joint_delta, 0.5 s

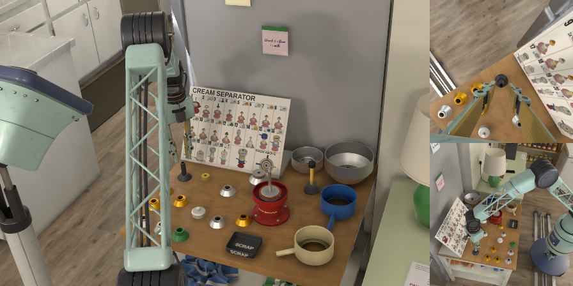R joints 3 46 87 0 47 -25, 903 -48 851, 0 0 -100, 38 -93 0, 38. Torso joints 24. Base. Camera -825 -172 1992, 84 0 -54, -6 -100 -8

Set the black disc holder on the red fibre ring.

R500522507500471499500 B500500500
